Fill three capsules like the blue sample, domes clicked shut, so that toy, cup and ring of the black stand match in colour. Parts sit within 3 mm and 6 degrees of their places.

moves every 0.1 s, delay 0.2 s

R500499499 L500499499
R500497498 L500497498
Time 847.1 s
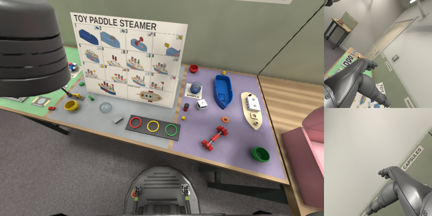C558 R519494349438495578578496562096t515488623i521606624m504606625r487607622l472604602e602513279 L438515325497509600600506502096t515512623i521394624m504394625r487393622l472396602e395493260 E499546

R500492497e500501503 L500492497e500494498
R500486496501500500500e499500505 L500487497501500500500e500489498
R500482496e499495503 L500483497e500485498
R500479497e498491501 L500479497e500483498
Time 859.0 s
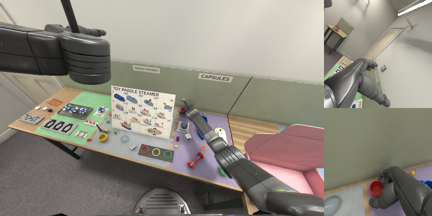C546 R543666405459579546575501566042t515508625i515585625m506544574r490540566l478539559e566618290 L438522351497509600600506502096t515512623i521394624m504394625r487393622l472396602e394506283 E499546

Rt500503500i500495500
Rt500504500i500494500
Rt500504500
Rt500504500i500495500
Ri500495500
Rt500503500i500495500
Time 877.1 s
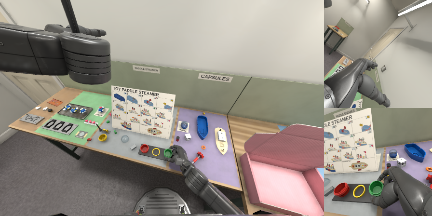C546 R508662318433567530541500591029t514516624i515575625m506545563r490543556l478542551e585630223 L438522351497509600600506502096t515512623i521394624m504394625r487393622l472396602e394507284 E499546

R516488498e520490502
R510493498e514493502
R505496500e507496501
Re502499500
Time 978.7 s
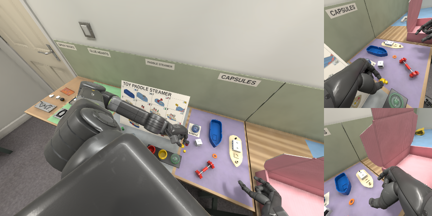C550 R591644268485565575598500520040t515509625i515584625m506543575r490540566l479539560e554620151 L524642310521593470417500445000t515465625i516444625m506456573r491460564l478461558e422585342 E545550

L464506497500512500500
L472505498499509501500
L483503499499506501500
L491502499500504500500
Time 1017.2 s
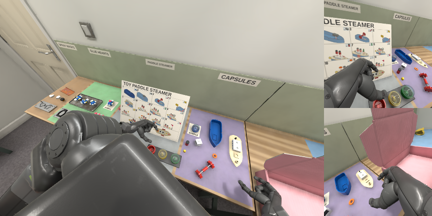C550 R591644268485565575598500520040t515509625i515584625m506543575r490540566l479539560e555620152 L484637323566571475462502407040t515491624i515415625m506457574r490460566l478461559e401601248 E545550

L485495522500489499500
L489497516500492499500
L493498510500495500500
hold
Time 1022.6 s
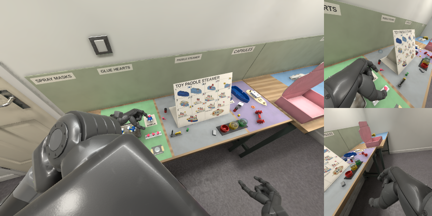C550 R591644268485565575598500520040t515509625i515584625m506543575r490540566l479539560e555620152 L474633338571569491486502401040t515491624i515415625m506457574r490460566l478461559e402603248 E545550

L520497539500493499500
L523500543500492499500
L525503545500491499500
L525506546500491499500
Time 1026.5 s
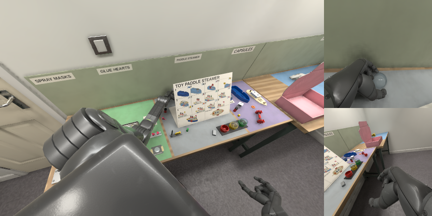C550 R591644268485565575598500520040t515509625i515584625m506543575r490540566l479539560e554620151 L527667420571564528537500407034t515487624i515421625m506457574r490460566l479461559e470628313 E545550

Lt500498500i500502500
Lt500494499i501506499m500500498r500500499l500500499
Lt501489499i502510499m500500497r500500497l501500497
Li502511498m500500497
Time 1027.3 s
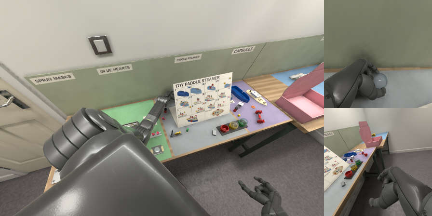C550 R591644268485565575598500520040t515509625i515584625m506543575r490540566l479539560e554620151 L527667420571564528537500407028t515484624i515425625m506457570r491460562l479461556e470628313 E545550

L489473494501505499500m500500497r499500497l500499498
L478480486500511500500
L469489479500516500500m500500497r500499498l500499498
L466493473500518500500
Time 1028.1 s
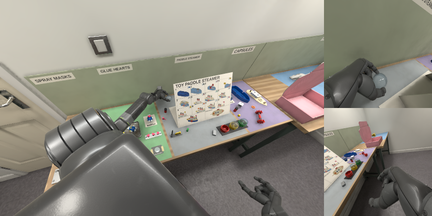C550 R591644268485565575598500520040t515509625i515584625m506543575r490540566l479539560e555620151 L509654404576564506508501400028t515484624i515425625m507456564r490459557l479459552e436625311 E545550

L492481451500505500500m500499499r500498499
L495480452
L498480452
L502480451500501500500
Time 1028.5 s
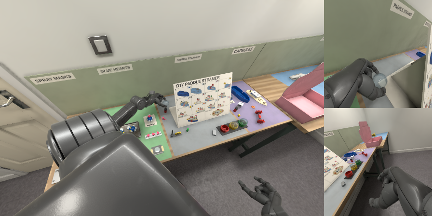C550 R591644268485565575598500520040t515509625i515584625m506543575r490540566l479539560e555620151 L503646384577564498498500400029t515484624i515425625m506455563r490458556l478458551e419621300 E545550

L506479452
L511478454
L518479457
L531482465499501499500
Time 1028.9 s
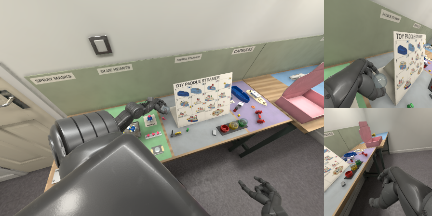C550 R591644268485565575598500520040t515509625i515584625m506543575r490540566l479539560e555620151 L504637362577564498497501400029t515484624i515425625m506455562r490457556l478458551e415622283 E545550

L542487476e532517496
L549493486500503500500e539519507
L552500493500504500500e543518511
L553506498500505500500e536513520
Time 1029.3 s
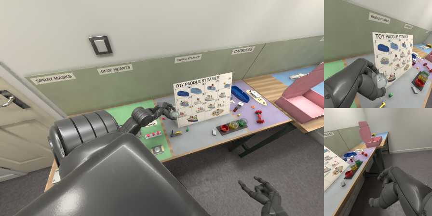C550 R591644268485565575598500520040t515509625i515584625m506543575r490540566l479539560e555620152 L519631348577564497496500400029t515484624i515425625m506455562r490457556l478458551e425628275 E545550

L553509500500505500500e530508526
L550511501500505500500e530506524
L551512502500505500500e528503528
L551514503500506500500e529501527
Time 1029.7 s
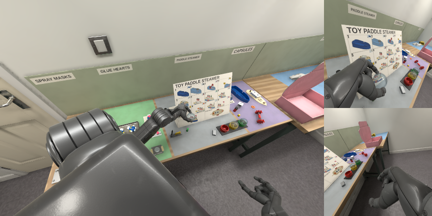C550 R591644268485565575598500520040t515509625i515584625m506543575r490540566l479539560e554620151 L542634346576564491489500401029t515484624i515425625m506455562r490457556l478458551e441634283 E545550

L550515504500506500500e529498527
L551516504500506500500e529496528
L550515504500506500500e529494530
L548515504500506500500e530492528
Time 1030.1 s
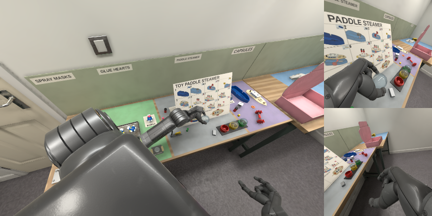C550 R591644268485565575598500520040t515509625i515584625m506543575r490540566l479539560e554620151 L564640347575564485480500402029t515484624i515425625m506455562r490457556l478458551e454635294 E545550

L544514504500505500500e529490525
L537511504499504500500e525489523
L527509503499503500500e520491516
L518506502500502499500e513494510
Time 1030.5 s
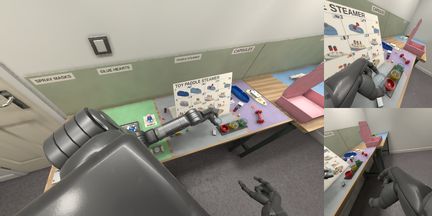C550 R591644268485565575598500520040t515509625i515584625m506543575r490540566l479539560e554620151 L585646347573564478471501404029t515484624i515425625m506455562r490457556l478458551e468631306 E545550

L510503501500501499500e507496507
L503501502
hold
hold
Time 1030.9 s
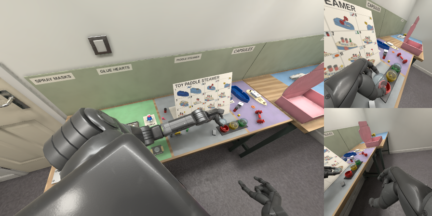C550 R591644268485565575598500520040t515509625i515584625m506543575r490540566l479539560e554620151 L592649348573564476469500405029t515484624i515425625m506455562r490457556l478458551e474628312 E545550

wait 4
L499500500
hold
hold
L500500501
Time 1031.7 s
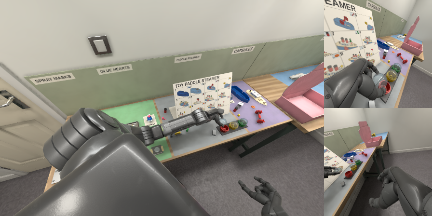C550 R591644268485565575598500520040t515509625i515584625m506543575r490540566l479539560e554620151 L591649348573564476469500405029t515484624i515425625m506455562r490457556l478458551e474628312 E545550

L504502499
L511506496e507496504
L516510494e511495505
L518512494e516498498
L515514494e515500493
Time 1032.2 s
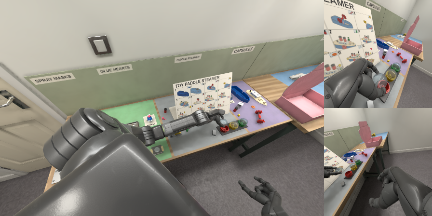C550 R591644268485565575598500520040t515509625i515584625m506543575r490540566l479539560e554620151 L594650347573564476469500405029t515484624i515425625m506455562r490457556l478458551e476627312 E545550

L509513496e510500493
L503511499e505500496
L500507500e502501498
L499504501e500501499
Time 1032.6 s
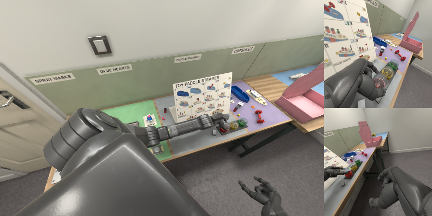C550 R591644268485565575598500520040t515509625i515584625m506543575r490540566l479539560e554620151 L600656344573564476469500405029t515484624i515425625m506455562r490457556l478458551e481627311 E544550

Le500500499
hold
hold
hold
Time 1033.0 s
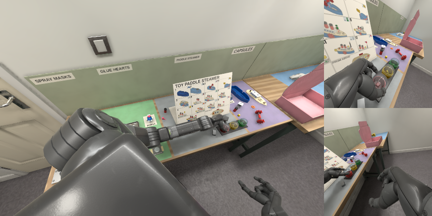C550 R591644268485565575598500520040t515509625i515584625m506543575r490540566l479539560e554620151 L600658344573564476469500405030t515484624i515425625m506455562r490457556l478458551e482627310 E545550

L500500500
hold
hold
L499500501
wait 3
Lt500494499i500506499
L500500500t501500500i500501500
Lt500501500i500499500
Lt500501500i500498500
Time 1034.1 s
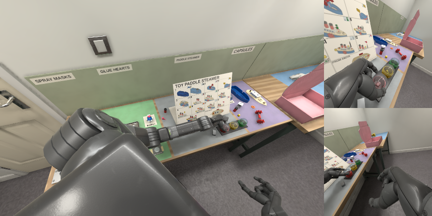C550 R591644268485565575598500520040t515509625i515584625m506543575r490540566l479539560e554620151 L600659344573564476469500405030t515485624i515425625m506455562r490457556l478458551e482627310 E545550

Lt500502500i501498500
Lt500502500i500497500
Lt500505500i500493500m500501504r500501504l501502502
Lt500504500m500502507r500501503l500501503
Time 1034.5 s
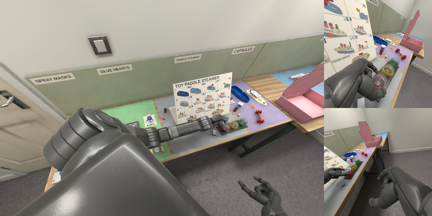C550 R591644268485565575598500520040t515509625i515584625m506543575r490540566l479539560e554620151 L600659344573564476469500405033t515487624i515423625m506455562r490457556l478458551e482627310 E545550

Lt500502500m500501508r500502507l500502506
Lm500500506r500500504
Lm500500505r500499503l500500503
Lr500500502l501500502
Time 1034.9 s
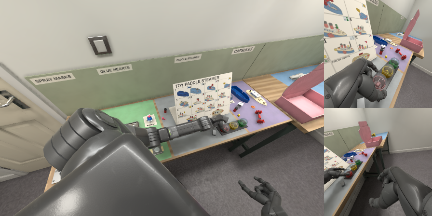C550 R591644268485565575598500520040t515509625i515584625m506543575r490540566l479539560e554620151 L600659344573564476469500405040t515491624i515416625m506457569r490458560l478460555e482627310 E545550

L500495501
L500487501
L498482497r500501501l500500501
L495481488r500501501
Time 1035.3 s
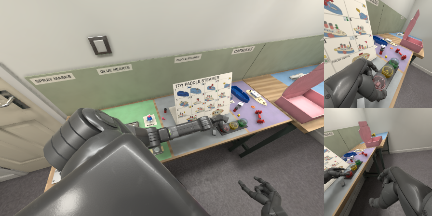C550 R591644268485565575598500520040t515509625i515584625m506543575r490540566l479539560e554620151 L600658344573564476469500405040t515491624i515416625m506457574r490459564l479461558e482627310 E545550

L493486482r500501501
L493494480r500500501e491506493
L495501485r500500501e492503499
L497506492e495500502
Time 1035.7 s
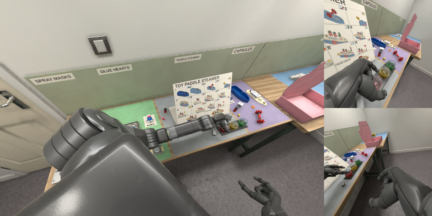C550 R591644268485565575598500520040t515509625i515584625m506543575r490540566l479539560e554620151 L598651339573564476469500405040t515491624i515416625m506457574r490460565l478461559e479629308 E545550

L498510497499501501500e497499503
L498514500498500502500e499500502
L496516500497500504500e500500501
L495520500496500505500
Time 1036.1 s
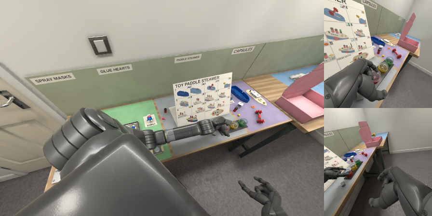C550 R591644268485565575598500520040t515509625i515584625m506543575r490540566l479539560e554620151 L597653335573564476469500405040t515491624i515416625m506457574r490460566l478461559e477629308 E545550

L496523500495500506500i498501500
L496525500495500506500i496501500
L497525500495500507500i494502500
Li491502501
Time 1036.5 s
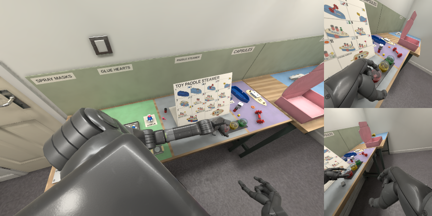C550 R591644268485565575598500520040t515509625i515584625m506543575r490540566l479539560e555620152 L597654336572564475469498405041t515491624i521414625m506457574r490460566l478461559e478629309 E545550

Li490503501
Li489503500
L497524499i488503500
Li488504499
